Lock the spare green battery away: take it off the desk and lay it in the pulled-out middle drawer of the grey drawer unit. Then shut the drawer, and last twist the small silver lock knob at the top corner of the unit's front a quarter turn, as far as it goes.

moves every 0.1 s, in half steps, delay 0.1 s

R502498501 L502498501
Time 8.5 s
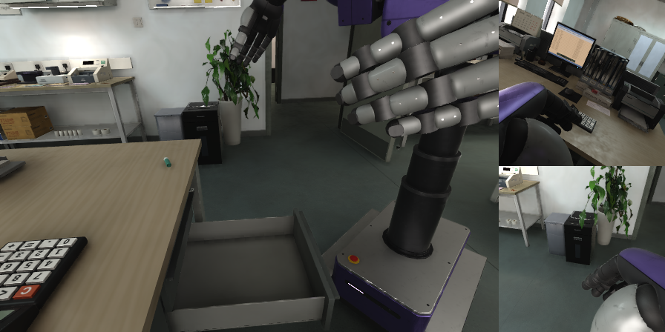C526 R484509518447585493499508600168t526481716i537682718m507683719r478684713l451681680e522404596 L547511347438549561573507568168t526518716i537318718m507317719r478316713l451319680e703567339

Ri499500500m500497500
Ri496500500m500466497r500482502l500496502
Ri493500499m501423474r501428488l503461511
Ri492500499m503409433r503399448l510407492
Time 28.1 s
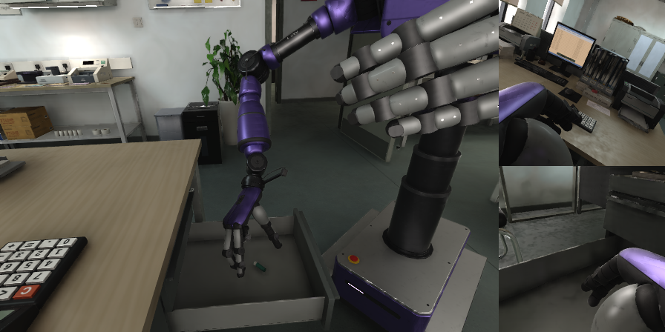C526 R502667412533586460425498433161t527486717i538680719m510667720r483571615l463568604e505523553 L547511347438549561573507568168t526518716i537318718m507317719r478316713l451319680e703567339

Rm501512499
hold
R503492503498500501500t500513501i500491500m500490499
R503480503494502502500t500516502i500488501
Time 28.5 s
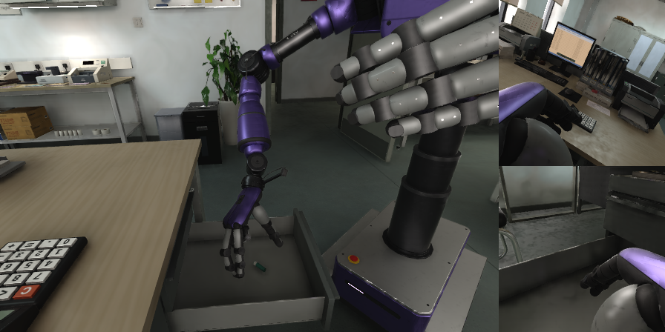C526 R502667412533586460425497433168t526482716i542681719m511682719r483571615l463568604e505522553 L547511347438549561573507568168t526518716i537318718m507317719r478316713l451319680e703567339

R508464508488504503500t500514501i500488500m500488500
R518444512481504505500t500512500i500488500m500488500
R530430518476506511500t500510500i500488500m500488500e535528571
R544420523473508514500t499510500i500489500m500488500e540528574
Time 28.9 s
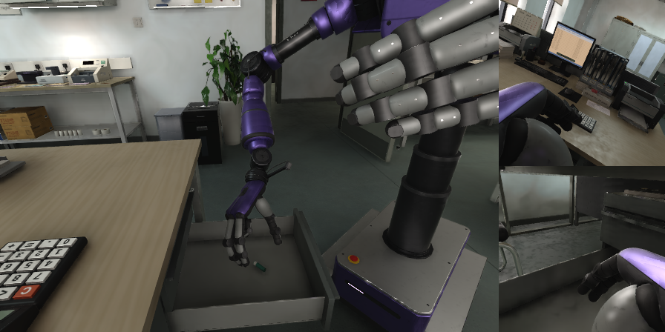C526 R504658414528583452424489436134t527503718i541662720m511664719r483571615l463568604e508524563 L547511347438549561573507568168t526518716i537318718m507317719r478316713l451319680e703567339

R564420521469510515500t500511500i500488500m500488500e547536570
R582432525469510517500t500509500i500488500m500488500
R595444527471510521500t500509500i500488500m500488500
R604458529473512522500t500509500i500488500m500488500
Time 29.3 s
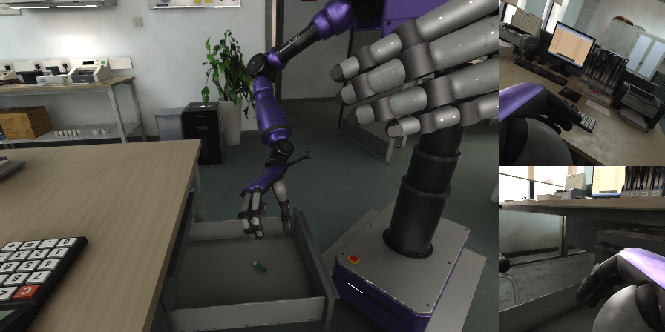C526 R516642419511576436423466446105t526516718i541647719m511648719r483571615l463568604e516527579 L547511347438549561573507568168t526518716i537318718m507317719r478316713l451319680e703567339

R611472531477514523500t500509500i500488500m500488500
R614484530482516524500t500509500i500488500m500488500e559574494
R615498532484518525500t500509500i500488500m500488500e565582482
R614510530488518524500t500510500i500488500m500488500e576592474
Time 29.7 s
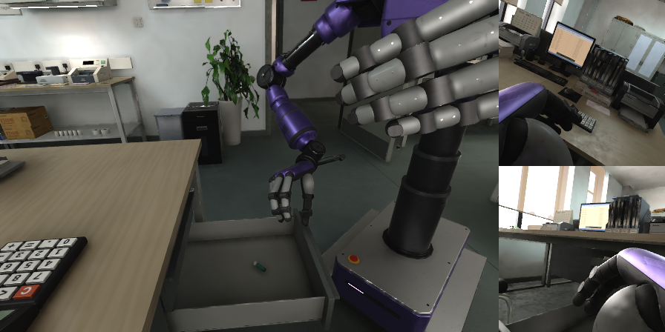C526 R537635425488568427426445461077t526527718i541631720m511632719r483571615l463568604e528539585 L547511347438549561573507568168t526518716i537318718m507317719r478316713l451319680e703567339

R611526531493520525500t500510500i500488500m500488500e587596469
R602536529495522526500t500511500i500487500m500488500e597598460
R591550526499524527500t500511500i500487500m500488500e605594452
R579564523503524526500t500512500i500487500m500488500e609588446
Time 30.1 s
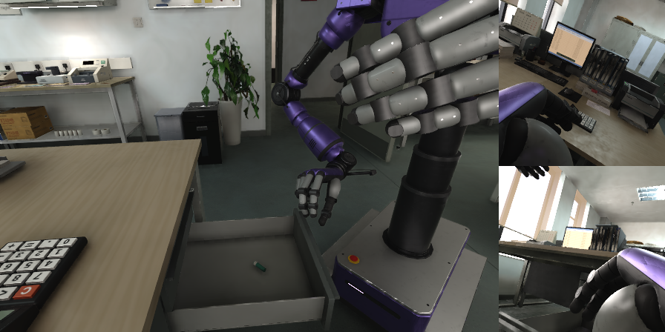C526 R557640432464560428433430475048t526541718i541614720m511616719r483571615l463568604e546558580 L547511347438549561573507568168t526518716i537318718m507317719r478316713l451319680e702567339

R562576520507526523500t500512500i500494500m500490500e610580440
R543588519510528520500t500513500i500496500m500495500e608570432
R522596512511528518500t500503499i500497499m500498499e602560426
R502602508515526515500t501511497i499492498m500493498r500500497l500501497e594550421
